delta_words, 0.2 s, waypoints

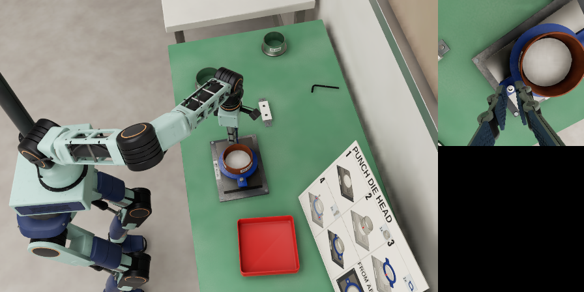R -63 1369 890, 0 100 0, -17 0 -99, 16. Base. Camera 1446, -7 85 53, 100 8 0

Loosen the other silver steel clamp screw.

R up 21 cw 1
